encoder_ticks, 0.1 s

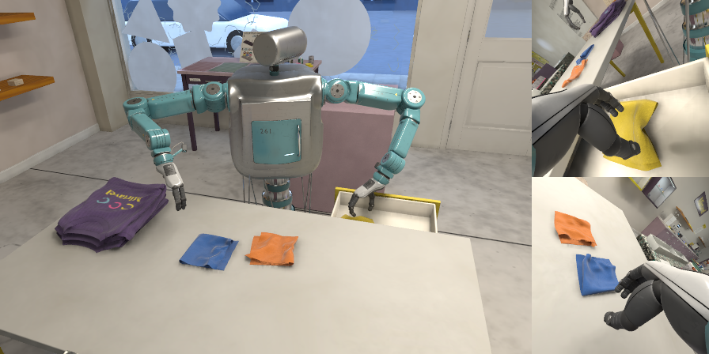R joints 64 83 -61 117 77 -50 12, 471 -351 937, 0 0 -100, 91 41 0, 40, tips 15 19 124, 22 74 125, 4 74 125. L joints 27 84 -60 114 108 -31 -68, 323 317 768, 1 -2 -100, -32 95 -2, 63, tips 15 -8 125, 21 -86 126, 4 -86 125. Torso joints 277. Base. Camera 1570 -64 1618, -88 1 -48, 3 100 -4
2775,2987,1353,3377,2920,1474,2183,40,15,19,124,22,74,125,4,74,125,2356,3000,1369,3347,3273,1697,1275,63,15,-8,125,21,-86,126,4,-86,125,277,0,0,2048

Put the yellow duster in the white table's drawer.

2775,2987,1353,3377,2920,1474,2183,40,16,19,124,22,74,125,4,73,125,2363,2971,1377,3316,3292,1619,1177,65,15,-7,125,21,-86,126,4,-87,125,277,0,0,2048
